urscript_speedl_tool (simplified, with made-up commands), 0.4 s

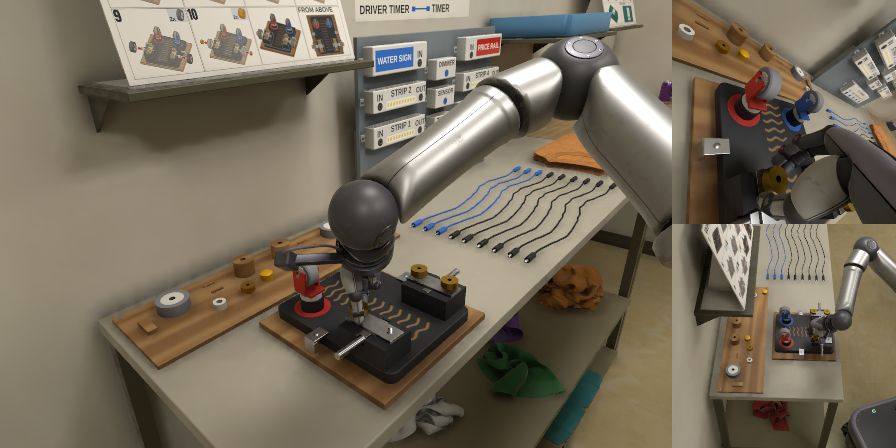R 13 350 512, -1 100 0, 8 0 100, 28, tips 11 19 104, 20 59 105, 5 60 106, -8 36 47. Base. Camera 426, -2 40 92, 100 5 0

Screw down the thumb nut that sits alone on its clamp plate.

speedl(in_tool([-0.001, 0.001, -0.001, 0.01, 0.00, -0.95]), a=5)
rq_move(163)
set_thumb([0.003, 0.003, 0.000])
set_index([0.000, 0.000, 0.000])
set_middle([0.000, 0.000, 0.000])
set_ring([0.000, -0.003, 0.013])
set_base([0.000, 0.000, 0.000])
